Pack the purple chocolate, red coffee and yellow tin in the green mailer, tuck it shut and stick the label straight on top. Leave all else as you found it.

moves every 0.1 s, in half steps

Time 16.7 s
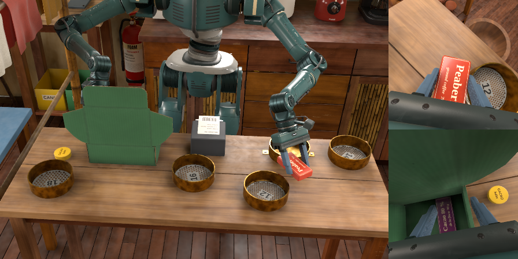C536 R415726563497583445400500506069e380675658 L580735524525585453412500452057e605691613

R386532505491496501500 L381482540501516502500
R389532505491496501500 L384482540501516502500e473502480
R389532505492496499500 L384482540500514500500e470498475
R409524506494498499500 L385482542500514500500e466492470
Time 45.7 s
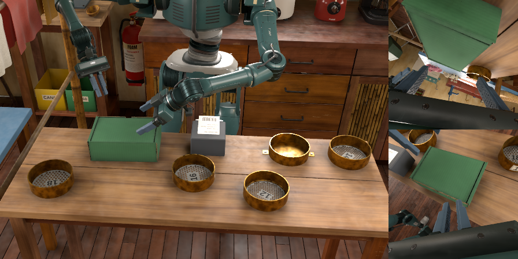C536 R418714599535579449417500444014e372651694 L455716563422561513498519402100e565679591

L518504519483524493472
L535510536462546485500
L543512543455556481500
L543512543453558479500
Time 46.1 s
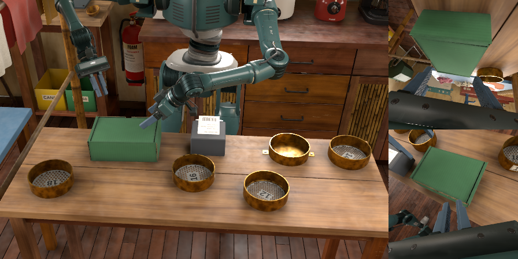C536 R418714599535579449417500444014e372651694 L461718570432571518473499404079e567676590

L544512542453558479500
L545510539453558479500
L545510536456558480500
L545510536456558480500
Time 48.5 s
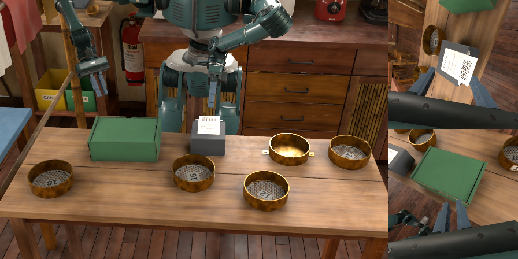C536 R418714600534579449417500444014e372651694 L515720594487571430503570571072e563638586

L500500500499502498500
hold
hold
R502504464522510487486 L499524508
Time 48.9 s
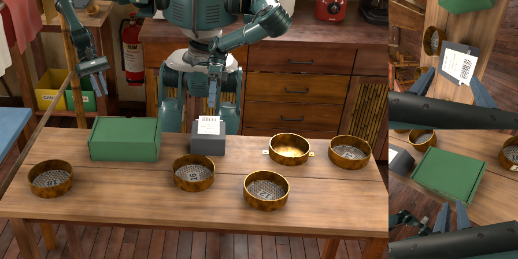C536 R418714599535579449417500444014e372651694 L515720594486570430505571570072e563638586

R506508429544520472500 L495544513500498500500
R511508411553522465500 L494546502e475536496
R510506414555522466500e521552370 L495534486
R513504418555524466500 L498522480
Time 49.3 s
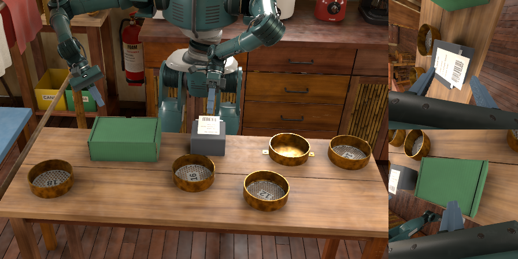C536 R419716583547583472414537464000e374664670 L514728594487570430504571570072e558645585

R512502416553524467500 L500514476
R511504419551522469500 L500508483
R510504424548520471500 L500502493
R507504448532516480500
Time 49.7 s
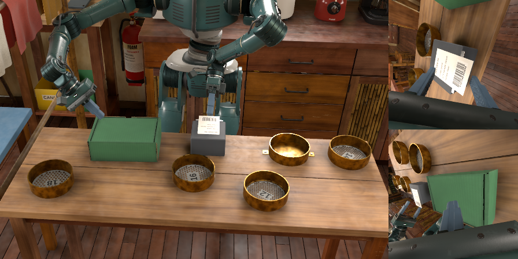C536 R422717566564576494423564497000e385670644 L514730591487570430504571570072e560645585

R503500476514508492500
R497500495
hold
hold
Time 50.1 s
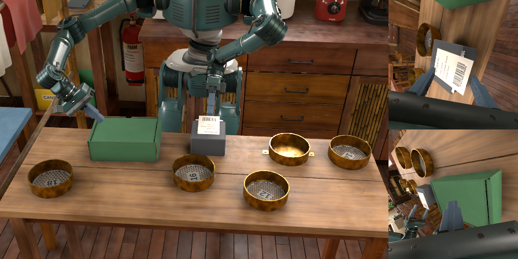C536 R422717563567574496426567504000e389670639 L514730591487570430504571570072e560644585

hold
L500500500500500500460
L500500500500500500460
L500500500500500500460
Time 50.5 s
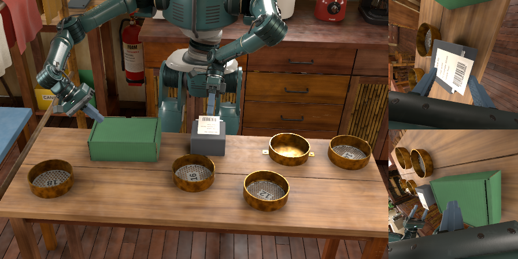C536 R422717563566575496425567504000e388670639 L514730591487570430504571570065e560644585

L500500500500500500460
L499500496500500500460
L499500491498498501460
L498500487497498500466
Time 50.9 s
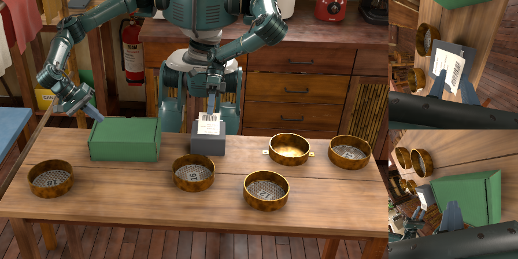C536 R422717563566575496425567504000e388670639 L514730591487571430504571571024e560644585

hold
hold
L501500502
L501496502
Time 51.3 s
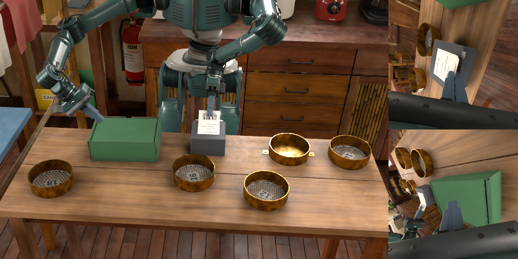C536 R422717563566575496425567504000e388670639 L514730591488570430504571570000e560644585

L500476497
L501456494
L500446493
L496444491
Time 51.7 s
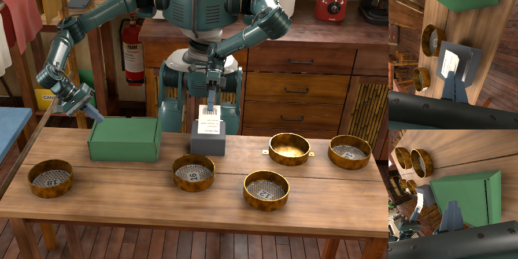C536 R422717563566575496425567504000e388670639 L514722590488570430504571571000e563638586

L491434487e518438514
L476428483e510434517
L441446478e476458512
L405472474498498501500e441486503
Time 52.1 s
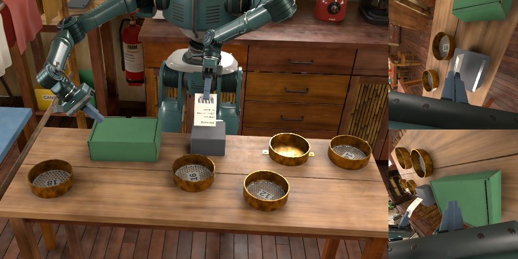C536 R422717563566575496425567504000e388670639 L508709586488570430504571571000e564626589

L387488472e418504502
L386494473e416510506
L386496473
L384496474498498501500
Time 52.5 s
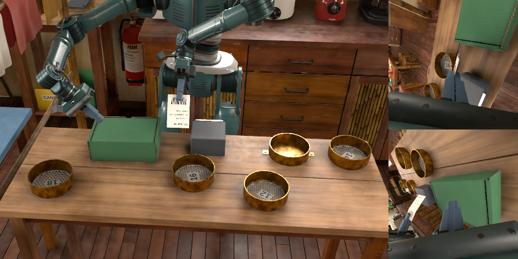C536 R422717563566575496425567504000e388670639 L484707581488570430503571571000e547628590

L383496473
L384496474
L386496473497500500500
L386496473
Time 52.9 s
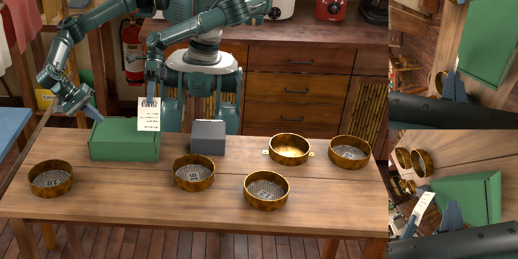C536 R422717563566575496425566504000e388670639 L462707576489570430502571571000e529634594

L389504475498500501500e427548532
L405510479498500501500e439564528
L444508486e466548517
Le491520504
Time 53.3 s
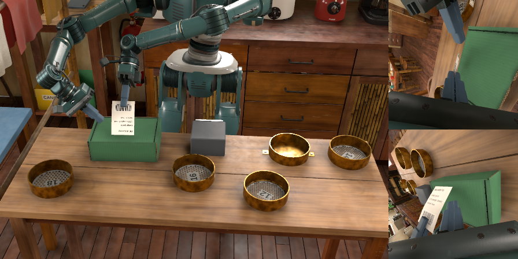C536 R422717563566575496425567504000e388670639 L440708572491571430501571571000e516644600

L500500497
hold
hold
hold
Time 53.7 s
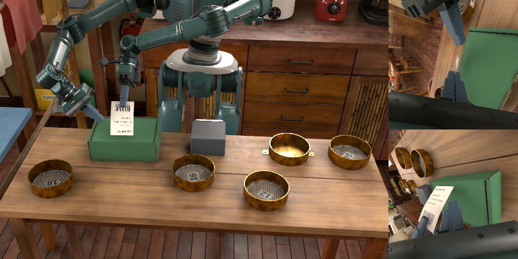C536 R422717563566575496425567504000e389670639 L440708571490570429502571570000e516645600

hold
hold
L503518500
L505534504
L504538517e497532500
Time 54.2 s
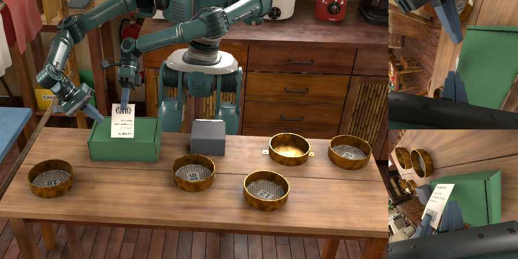C536 R422717563566575496425567504000e389670639 L441711571490570429502571570000e516646600

L502532528e500540500
L500532532
R504502499 L501534529
R530510501 L500536524
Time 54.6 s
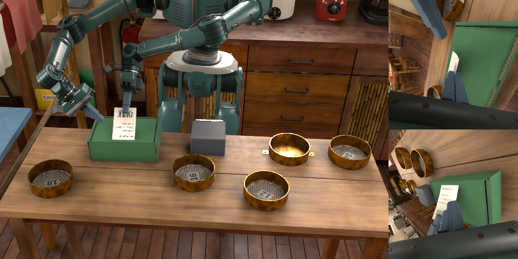C536 R422717563566575496425567504000e389670639 L441719577490570429501571570000e515653600

R558520503 L500538517
R573526502500502500500 L501534512e496532505
R569526500 L500528510e502534503
R556532502 L499524506e502528503
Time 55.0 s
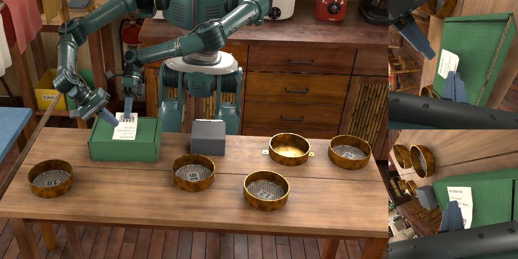C536 R436722563566575496425567504000e390673639 L441726580490570429501571570000e515659602

R540536501 L500518503e504520502
R521542502
R506536498500502500500
R500530500 L500500500
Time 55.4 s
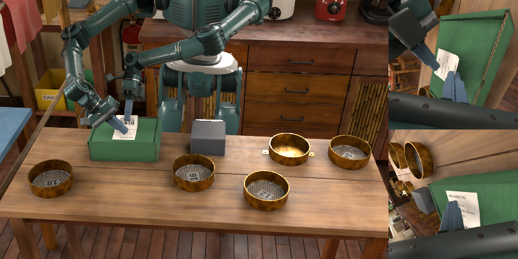C536 R441729563566575495425567504000e392677638 L441728581490570429501571570000e515662602

R500524500
hold
R500514500500500500500
hold
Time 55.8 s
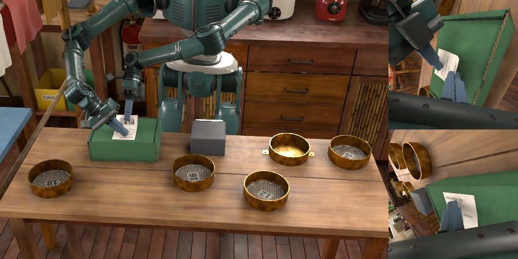C536 R441732564567574495426567504000e393678638 L441728581490570429501572570000e515662602

hold
L500502500500500500513
L500500500
hold
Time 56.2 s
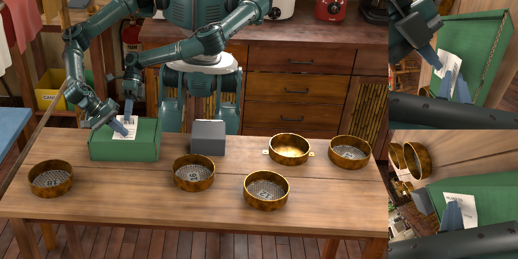C536 R441732564567574495426568504000e393678638 L441728581490569429501572570013e515662602

hold
hold
L499498498
L500496500
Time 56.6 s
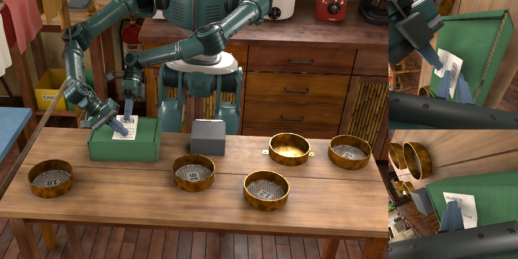C536 R441732564567574495426568504000e393678638 L441728581490569429501572570013e515662602

L499486513
R498512501 L503474525
R500496507 L518462529
R501482519 L540456528
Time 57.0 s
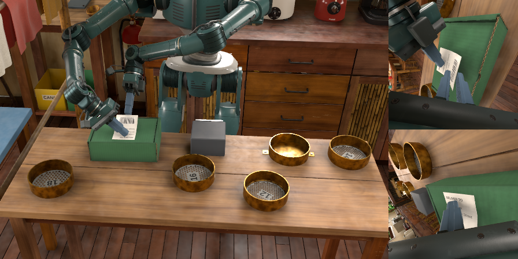C536 R441731564567574495426567504000e392678639 L443723585490569429501572570013e515659601

R502484540 L565450525
R501498553 L582446523
R501518539 L589444518502498499500
R500526514 L585448516
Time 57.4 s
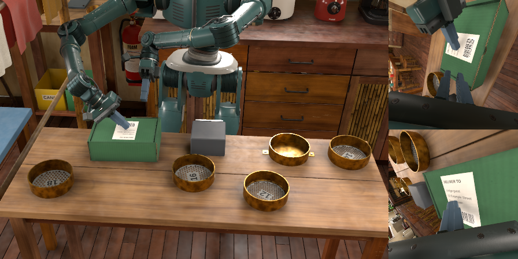C536 R441731573567574495426567504000e387677646 L458711591490570429501572570013e527651593

R501520502 L556468510
R500510500 L522488504
R500492507
R500474517 L498502497500500500500
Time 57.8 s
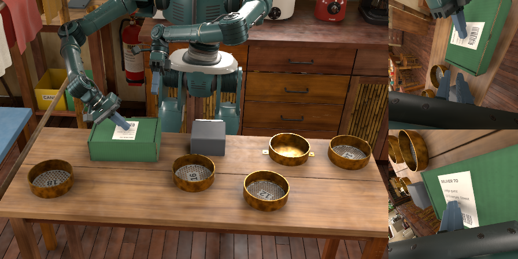C536 R441732573567574495426567504000e386677647 L465707592490570429501571570013e532648591

R503478539
R505496555
R501522543
R499532516
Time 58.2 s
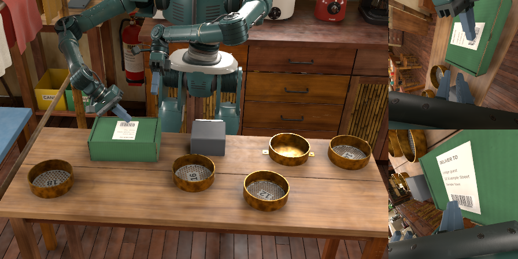C536 R442730582567574495426567504000e382676654 L465707592490570429501572570013e532648591

R500524500
R502506499
R502484499501500502500
R500462500
